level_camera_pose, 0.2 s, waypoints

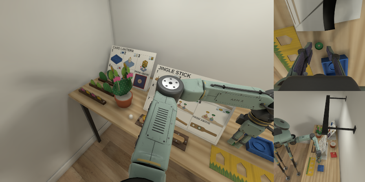R 476 504 265, 0 100 0, 71 0 71, 46. Base. Camera 545, 0 62 78, 100 0 0
R619626316500600500571500571046 B500500500

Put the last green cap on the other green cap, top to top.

R619629316500600500571500571042
